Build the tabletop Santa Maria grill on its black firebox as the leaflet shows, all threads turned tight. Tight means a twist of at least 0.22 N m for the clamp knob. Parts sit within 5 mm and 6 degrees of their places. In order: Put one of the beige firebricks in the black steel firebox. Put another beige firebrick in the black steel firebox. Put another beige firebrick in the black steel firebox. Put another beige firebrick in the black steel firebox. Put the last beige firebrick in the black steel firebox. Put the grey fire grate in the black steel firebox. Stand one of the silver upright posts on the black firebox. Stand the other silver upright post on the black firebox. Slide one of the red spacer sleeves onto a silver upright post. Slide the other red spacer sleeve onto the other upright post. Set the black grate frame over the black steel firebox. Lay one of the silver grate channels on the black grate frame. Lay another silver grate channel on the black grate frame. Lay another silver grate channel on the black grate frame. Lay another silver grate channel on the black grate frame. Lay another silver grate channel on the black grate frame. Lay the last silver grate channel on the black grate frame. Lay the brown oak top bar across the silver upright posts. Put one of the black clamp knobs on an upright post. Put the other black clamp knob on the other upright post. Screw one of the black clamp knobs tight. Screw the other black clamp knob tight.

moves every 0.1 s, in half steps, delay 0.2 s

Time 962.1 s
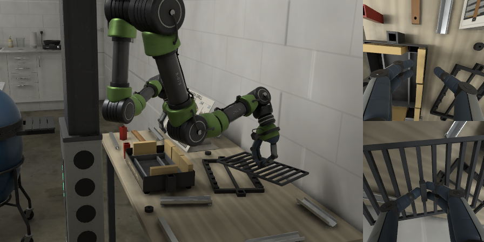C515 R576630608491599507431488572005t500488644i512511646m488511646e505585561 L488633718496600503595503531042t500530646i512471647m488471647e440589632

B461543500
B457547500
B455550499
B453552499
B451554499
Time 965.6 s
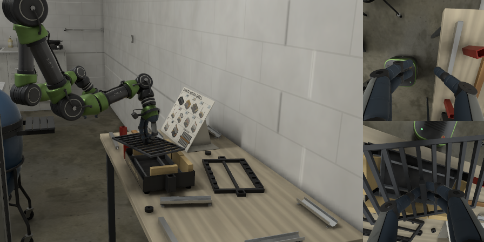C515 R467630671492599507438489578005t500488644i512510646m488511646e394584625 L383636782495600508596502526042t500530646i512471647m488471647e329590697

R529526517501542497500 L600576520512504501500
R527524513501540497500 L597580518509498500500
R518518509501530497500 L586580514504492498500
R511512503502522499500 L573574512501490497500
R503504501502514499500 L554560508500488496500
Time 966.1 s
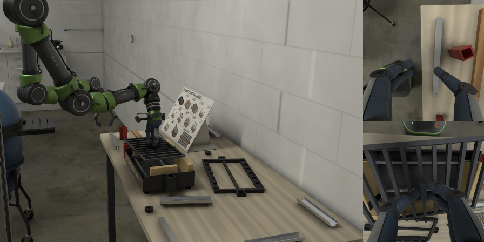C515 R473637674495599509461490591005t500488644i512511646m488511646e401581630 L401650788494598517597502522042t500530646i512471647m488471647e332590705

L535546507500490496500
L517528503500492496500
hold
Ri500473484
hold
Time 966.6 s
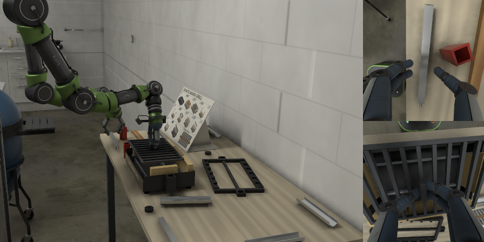C515 R474639675496599510468489594005t500488644i512511646m488510646e403580631 L410660789495598517596500529042t500530646i512471647m488471647e338590712

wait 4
L497496499
R499490498
hold
hold
hold
R497498499499500498500
R500506500500500496500
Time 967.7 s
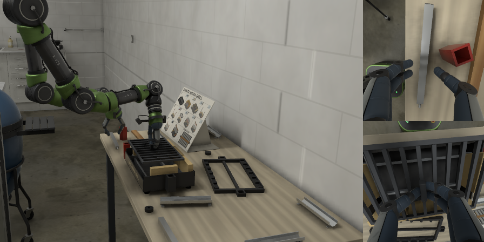C515 R474639675496599510468489594005t500488644i512510646m488510646e403580631 L410661790495598517596500529042t500530646i512471647m488471647e338590712

R497524499
R499544498
R496562497
R499572498
R499564498
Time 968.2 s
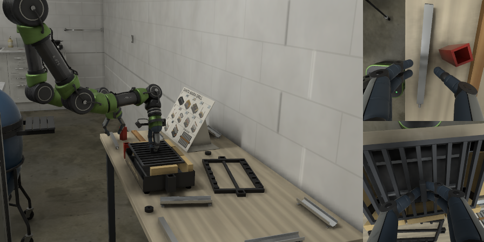C515 R474644675498599510468490594005t500488644i512510646m488510646e402580631 L410660790495598517596500529042t500530646i512471647m488471647e338590712

R499550498
R497536499
R496528497
R496522497t500528485m500474485
R498516496
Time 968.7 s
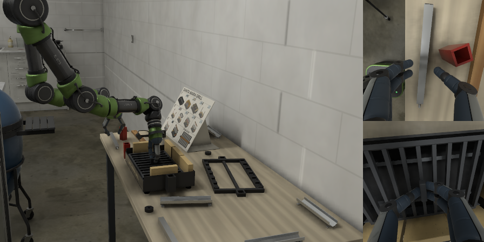C515 R474656675498599510468490594005t500488644i512510646m488510646e404579632 L410661790495598517596500529042t500530646i512471647m488471647e338590712

R499508498
R499500498
hold
hold
hold
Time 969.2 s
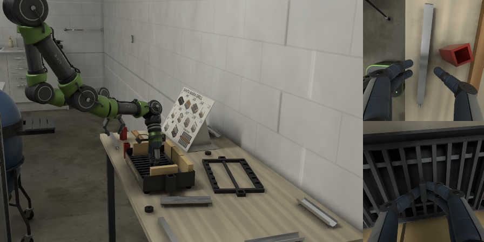C515 R474660675498599510468490594005t500488644i512510646m488510646e405578633 L410661790495598517596500529042t500530646i512471647m488471647e338590712

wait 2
L497506499
L498518501t500499500i500501500
L499528503m500501500
L497534504t500496500i500504500m500504500
L497538504t500495499i500504499
L496540505t500486496i500511498m500510498
L496534505500500500500t500498500i500502500m500501500
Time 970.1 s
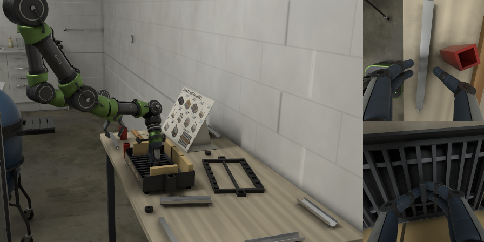C515 R474660675498600510468490594005t500488644i512510646m488510646e405578633 L410665790495599516596500529037t500527646i512473647m488473647e339590713

L496526502t500489497i500509498m500509498
Lt500504502i500498501m500499501
L497506499
Lt500507502
R499498498t500522489i500479488m500480489 Lt500497501i500503501m500503501
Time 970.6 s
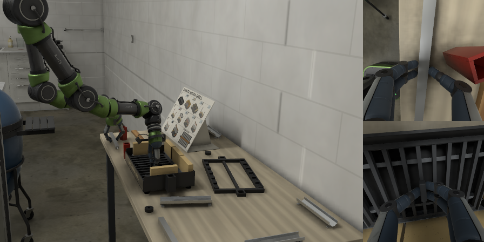C515 R474660675498600510468490594005t500488644i512510646m488510646e405578633 L410671791495599516596500530023t500520644i512480646m488479646e340590715

Rt500508497i500492497m500493497 Li500505500m500504500
Rt500499500i500501500m500501500 Lt500495500i500505500m500505500
Rt500498500i500502500m500502500 Lt500494500i500506500m500506500
Rt500497500i500503500m500503500 Lt500499500i500505500m500505500
Rt500497500i500504500m500504500 L499500498t500494497i500504498m500504498
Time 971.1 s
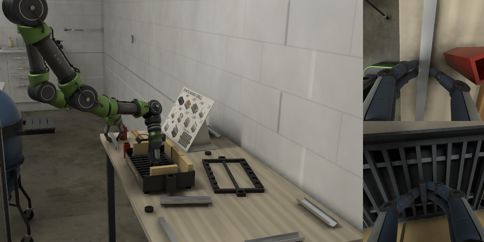C515 R474660675498599510468490594009t500486645i512512646m488512646e405578633 L410671791495599516596500530019t500519646i512482647m488482647e341590715

R496500497t500494500i500506500m500506500 Lt500481491i500514494m500513494
Rt500496500i500506500m500505500 Lt500471484i500522489m500521490
Rm500504500 Lt500469482i500525488m500524489
Lt500469482i500526487m500525488
hold
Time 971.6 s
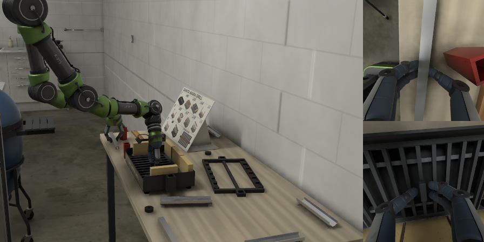C515 R474660675498599510468490594021t500480645i512519646m488518646e405578633 L410671791495599516596500530014t500515644i512484646m488484646e341590715

hold
R500484496 L499482498
R501466493 L496466497
R500442491500502500500 L494444496500506504500
R499428489502506499500t500494500i500505500m500505500 L490428494501512511500
R499428485508518498500t500490500i500509500m500509500 L486424489503524519500
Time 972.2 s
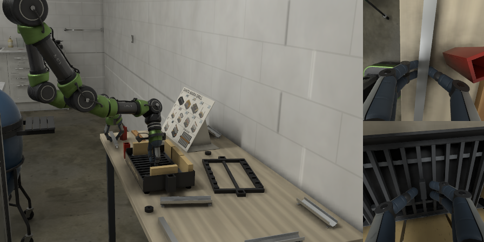C515 R474657675498599510468490594023t500480645i512520646m488520646e405578633 L410669791495599516596500529013t500515644i512484646m488484646e340590715

R502436481515530494500 L484430486505532527500
R503448476519540493500 L485442483507538530500
R507456470520546492500 L488452481506540533500
R509462464520548492500 L492458480506540533500
R509466457520548492500 L494462480504542534500
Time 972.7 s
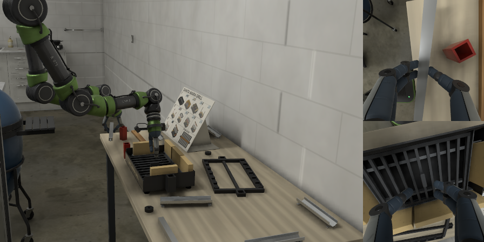C515 R475645672503599517483484597041t500470645i512528646m488528646e401581628 L407657789484597520598513513013t500515644i512484646m488484646e339590713

R511468452520548492500 L499466480506542533500
R513472446520550492500 L502470481505542531500
R515474443519550493500 L503472480505542531500
R517478437519550493500 L504474482505542531500
R520480434517550494500 L505476484505542531500
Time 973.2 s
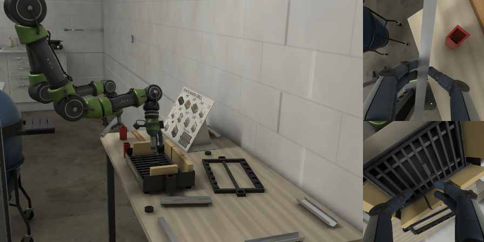C515 R478639665516595527513471595042t500470645i512529646m488529646e397584621 L406651786471591530593534487013t500515644i512484646m488484646e341590714

R521484431517550494500 L507478483505542531500
R520484429517550494500 L510480484505542531500t500471484
R521486426517550494500 L511480486505542531500
R522486426515552494500 L512482485505542531500
R522490424515552494500 L512482485505544531500
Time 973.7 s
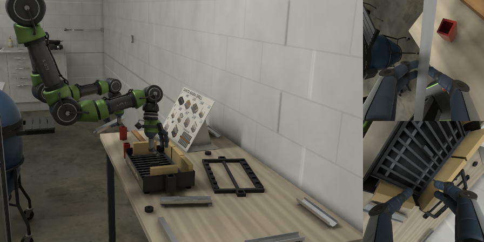C515 R482636652530591530541459582042t500470645i512529646m488529646e394586615 L408647784463583542577553464013t500515644i512485646m488485646e344590715

R522490424514552497500 L513484486507544530500
R522492424514552497500 L513484486507544530500
R523492423514552497500 L511486487507544530500
R523494423513552495500 L511486486507544530500
R522494424513552495500 L511488486507544528500
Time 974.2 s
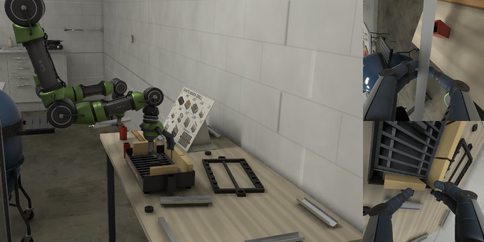C515 R487634638542587527564451559042t500470645i512529646m488529646e392587610 L410644782461573557551568448013t500515644i512485646m488485646e347589716

R521494426512552496500 L508490485507544528500
R521492426513552498500 L507492483509544527500
R522492428513552498500 L504492482509544527500
R520492429513552498500 L503492483509544527500
R521494431513552498500 L503492483511544526500i500527486
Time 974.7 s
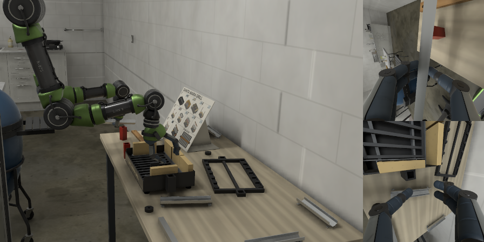C515 R492633624552584518578445529042t500470645i512529646m488529646e392588607 L412642779467563571520578441013t500515644i512485646m488485646e348589715

R519494432511552499500 L502494481511544526500
R519494432511552499500 L502494481513544525500
R518494435512552501500 L501494479513546525500
R517494437512550501500 L502494481513544525500
R512496453509538500500 L501496484509532518500
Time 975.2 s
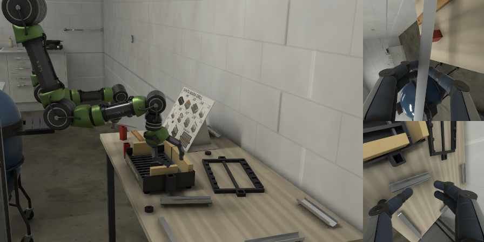C515 R496632610556582505583444497042t500470645i512529646m488529646e393587604 L413641777480552583489583445013t500515644i512485646m488485646e345590712

L500496491
hold
hold
hold
hold
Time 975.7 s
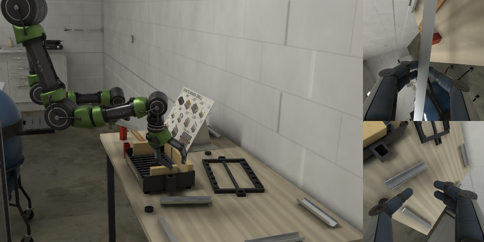C515 R499631603557582498580445478042t500470645i512529646m488529646e395587603 L414640774490547588473583452013t500515644i512485646m488485646e342590710

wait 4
R504498482503516501500 L501496493505514506500
R510496463505530502500 L506494486511528512500
R515496445509544500500 L510490479515540520500
R515496438512550501500 L515488477515544521500
R516494435512552501500 L519484475517546520500
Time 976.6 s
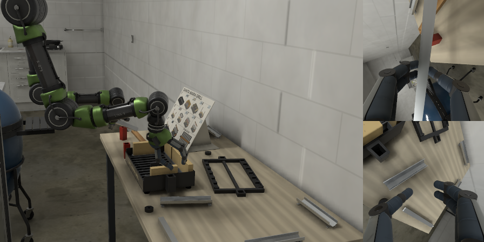C515 R499631601556583496579445473042t500470645i512529646m488529646e396586602 L415640774494545589468584455013t500515644i512485646m488485646e341590710

R517494437512552501500 L523484475517546520500
R517494437511552503500 L527482473519546519500
R515494438513552503500 L531480473519546519500t500471485m500526487
R517494437513552503500 L535478471519546519500
R515496436513552503500 L536476470521546519500
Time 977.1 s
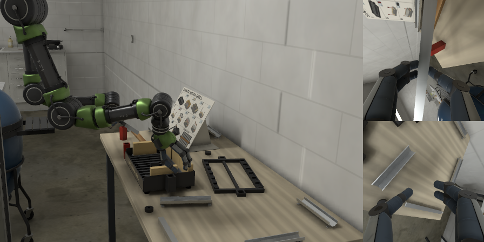C515 R503631589552584484566449444042t500470645i512529646m488529646e400585599 L419637770515536592447581477013t500515644i512485646m488485646e335590708

R516494435511552503500 L540474468521546519500
R516494435511552503500 L542474467523544518500
R516494435511552503500 L544472464523544519500
R516494435513552503500 L546472463523544519500
R515494434513552503500 L547472460525544519500
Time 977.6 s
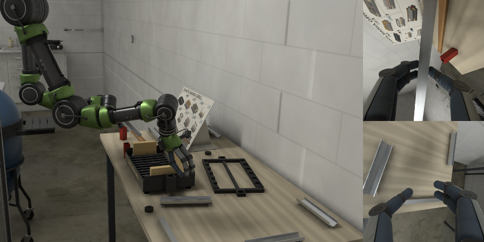C515 R506630577542587474543456422042t500470645i512529646m488529646e406583595 L427633764539527588434575506013t500515644i512485646m488485646e332590708

R515494434513552503500 L546472458524544517500
R515494434513552503500 L546472454525544519500
R514494435513552503500 L545470452525544519500
R514496435514552502500 L546472449527542518500
R514496435515552503500 L543472449527542518500
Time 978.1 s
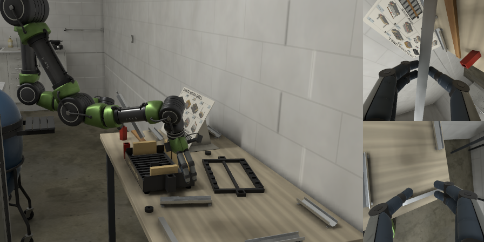C515 R509629564530590469514463408042t500470645i512529646m488529646e412579590 L437628756560520577431563537013t500515644i512485646m488485646e330590708

R515498436515552503500 L542474447529542517500
R515498436515552503500 L541474445529542517500
R514502439515550503500 L540476441531540518500
R512502440515550503500 L537476441531540518500
R511504443515550503500 L535478437531540518500
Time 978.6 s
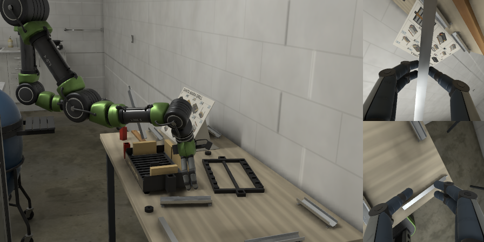C515 R512629551517594470482472406042t500470645i512529646m488529646e419573583 L447623746578516561439545565013t500515644i512485646m488485646e329590709

R512506444516552501500 L533480438533538517500
R509512448516552501500 L531482437533538517500
R508516451517550503500 L529484438535536516500
R507520456517550503500 L525490440532534515500
R507524461517550503500 L522496446530530514500
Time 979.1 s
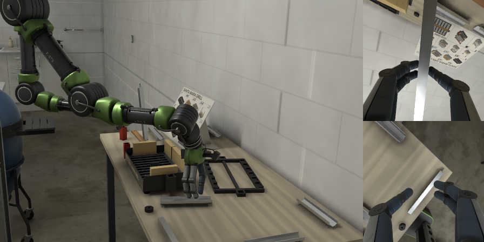C515 R515631540505597476452481414042t500470645i512529646m488529646e426566576 L455619733589516542455523586013t500515644i512485646m488485646e329590709

R505528470516546501500 L515502459522522509500
R502530479516542501500 L508504471514516506500
R500526487513534500500 L503504485
R497520495509524500500 Lt500472485i500528485
R496510497504514500500
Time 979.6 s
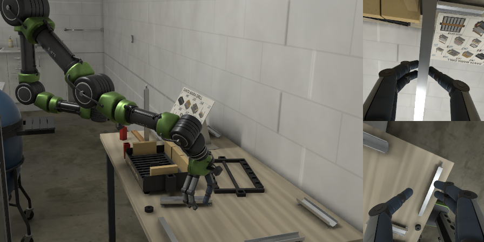C515 R517636533497599487427489432042t500470645i512529646m488529646e431557569 L459618723594517528471503596013t500515644i512485646m488485646e329590709

R496504500
L496498502
hold
hold
hold
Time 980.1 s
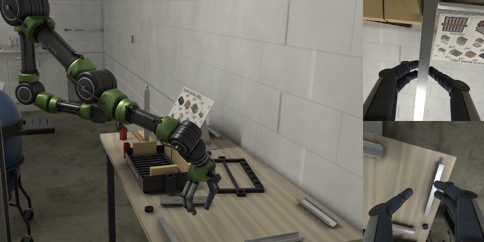C515 R517640532496600492420492440042t500470645i512529646m488529646e433554567 L460619722595518527473502596013t500515644i512485646m488485646e329590709

hold
hold
hold
R496496505 L497498504
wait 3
L496498502
hold
hold
L496506502502498499500
L496512500
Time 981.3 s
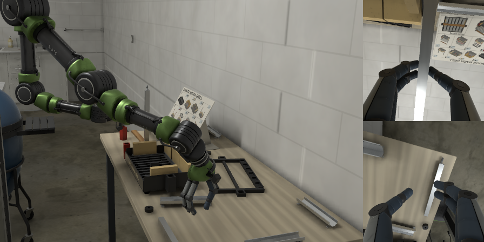C515 R517640532496600491420491440042t500470645i512529646m488529646e433555567 L460619722595518527473502596013t500515644i512485646m488485646e329590709

L496522500501498497500
L496526500501498497500
L496528502
L496524502
hold
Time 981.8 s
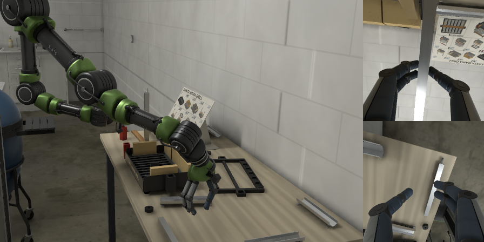C515 R517639532496600491420491440042t500470645i512529646m488529646e433555567 L459623722595516528471501596013t500515644i512485646m488485646e330590709

R496496502
hold
hold
L498498501
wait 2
L498524501
L498548501
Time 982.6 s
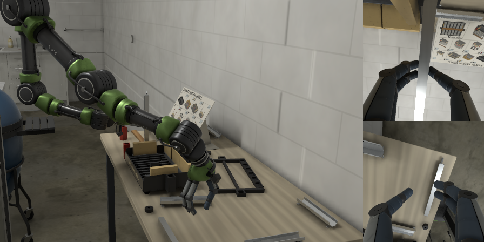C515 R517639532496600491420492440042t500470645i512529646m488529646e433555567 L459625723595516528471501596013t500515644i512485646m488485646e331590709

L496564502501500502500
L496562502t500472486m500526486
L496550502
L496536502500500500500t500479491i500522490m500520491
Lt500492497i500508497m500507497
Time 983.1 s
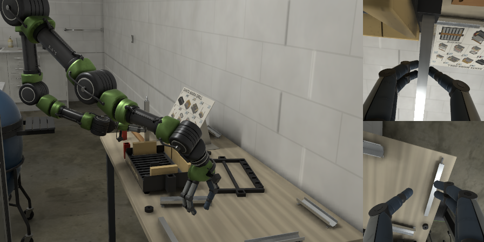C515 R517639532496600491420492440042t500470645i512529646m488529646e433555567 L459633723594517528471500596013t500515644i512485646m488485646e334590708

Lt500501500i500499500m500499500
Lt500501499i500498500m500498500
Lt500502499i500497500m500497500
Lt500503500i500496500m500496500
L498500501t500506500i500494500m500494500
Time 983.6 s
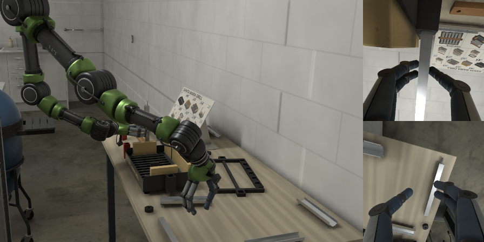C515 R517639532496600491420492440042t500470645i512529646m488529646e433555567 L459638723594516528471500596018t500518645i512483646m488483646e336590708

Lt500505501
Lt500504501m500497501
hold
R495498503 L496498500
R489504505501506497500 L486498498
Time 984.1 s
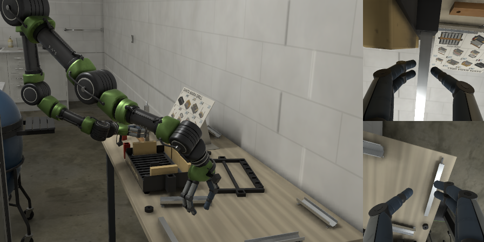C515 R517639532496600491420492440042t500470645i512529646m488529646e433554567 L459638723594517528471500596030t500524645i512477646m488477646e336590708

R477512512501510497500 L472496494
R456530523502520495500 L456492489
R434546534504528494500 L445490485
R415558541507534492500 L449488488
R409564542510536493500 L459492490
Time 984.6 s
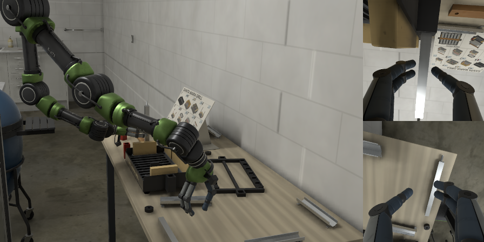C515 R515641533497600492418493443042t500470645i512529646m488529646e429560569 L457638722594517528471500596031t500525645i512476646m488476647e333590709

R414570538511534495500 L475494495
R431572531509528495500
R453564522507520496500
R471550513505514497500
R483532506
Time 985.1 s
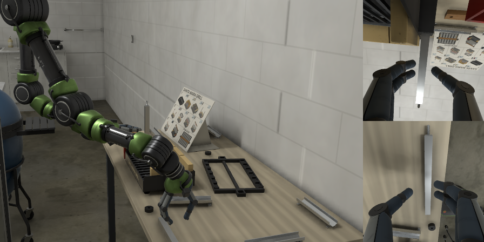C515 R499654540500600498407499463042t500470645i512529646m488529646e411576578 L449636720594517528471500596031t500525645i512476646m488476647e327590710

hold
hold
hold
hold
hold
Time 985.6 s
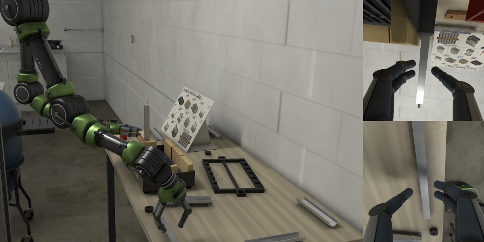C515 R496661542501600500405501468042t500470645i512529646m488529646e408578579 L450636720594517528471500596031t500525645i512476646m488476647e327590711

hold
hold
hold
R500498500
hold
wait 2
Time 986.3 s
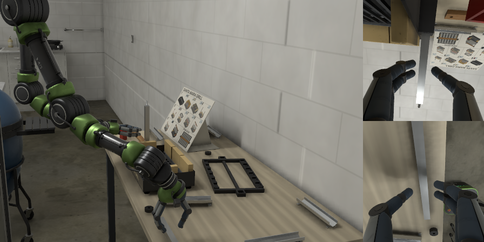C515 R496661542501600500405501468042t500470645i512529646m488529646e408578579 L450636720594517528471500596031t500525645i512476646m488476647e327590711

R500510500498500501500
R500526500t500503500i500496500m500496500
R500542500t500504500i500497500m500497500
R498548501498500501500t500513497i500490498m500490498
R498546501t500504500i500497500m500497500
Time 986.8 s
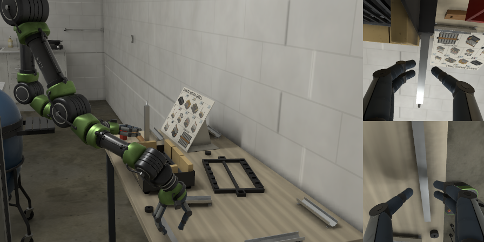C515 R496663542500600500405500468039t500471645i512527646m488527646e410577579 L449636720594517528471500596031t500525645i512476646m488476647e327590711

R498536501t500510497i500491498m500492498
R496522502t500497502i500501501m500502501
Rm500502501
R496502502
Rt500503501i500497501m500497501
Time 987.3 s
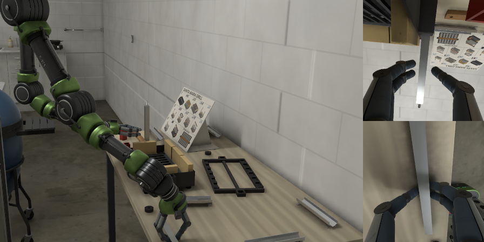C515 R497671542500600499405499468025t500479644i512520646m488521646e414574576 L450636720594517528471500596031t500525645i512476646m488476647e327590711

Ri500496500m500490500
Rt500505500i500495500m500495500
Rt500506500i500495500
Rt500506500i500495500m500501500
Rt500506498i500496499m500495499
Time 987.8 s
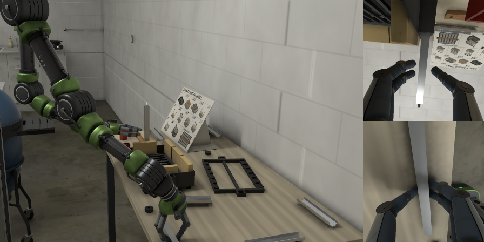C515 R497671542500600499405500468020t500481646i512518647m488518647e415574576 L449636720594517528471500596031t500525645i512476646m488476647e327590711

Rt500518491i500486494m500484494
Rt500528483i500477488m500476489
Rt500528483i500477488m500476489
Rt500529483i500475488m500475488
Rt500529483m500474488
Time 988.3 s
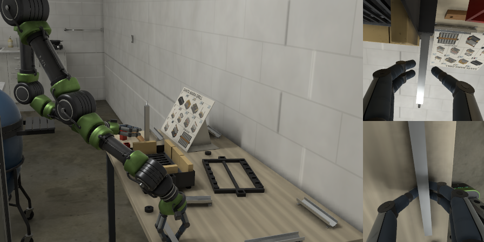C515 R496671542500600499405500468013t500485644i512516646m488516646e415574576 L450636720594517528471500596031t500525645i512476646m488476647e327590710

Ri500474487
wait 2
R498486501 L490496512500494504500t500509500i500491500m500491500
R498472501 L481492525498488510500t500511500i500490500m500490500
R498454501498496496500 L461494556497478520500
R496438505495492491500 L443502586493470526500t500504500
R495434512491484482500 L430510613490466530500
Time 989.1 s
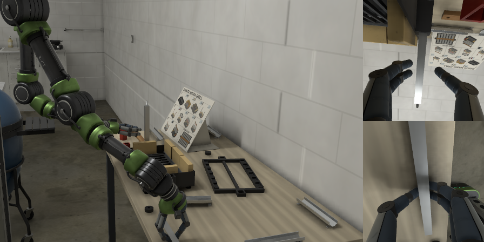C515 R497670542500600499405499468013t500485644i512516646m488516646e414574576 L448636721593519531468500595047t500533645i512469646m488469647e327590711

R492440524485476474500 L426514628489464531500
R492446538482470469500 L428518636488466529500
R493448553480468465500 L432520638487468527500
R494448566479468464500 L433522640486472525500
R493446578479468464500 L434520642484474522500
